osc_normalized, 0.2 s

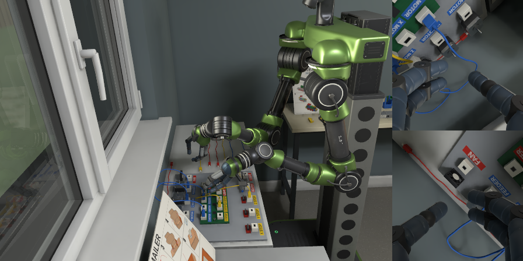R 568 69 162, 39 -21 -90, -65 63 -43, 23, tips 0 -21 145, 12 20 147, -12 19 146. L 499 296 152, 78 11 -62, 40 67 63, 23, tips 0 21 145, 12 -19 146, -12 -20 147. Base. Camera 457 1300 877, 6 -90 -44, -100 -3 -8

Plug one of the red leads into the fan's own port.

[0.093, -0.163, 0.004, -0.221, 0.123, 0.188, 0.64, 0.000, 0.000, 0.000, 0.000, 0.000, 0.000, 0.000, 0.000, 0.000, 0.056, -0.074, -0.006, 0.119, 0.055, -0.101, 0.63, 0.000, 0.000, 0.000, 0.000, 0.000, 0.000, 0.000, 0.000, 0.000, 0.000, 0.000, 0.000]
